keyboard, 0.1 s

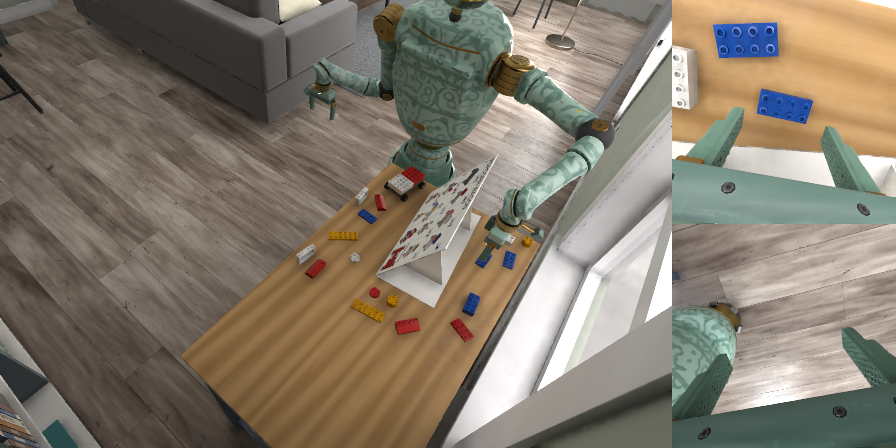R -5 1060 1528, -1 100 -1, -77 0 63, 110. L 528 940 689, 0 100 1, -65 1 -76, 77. Base. Camera 1741, 4 78 63, 100 -6 0

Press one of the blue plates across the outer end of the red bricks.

L> f10
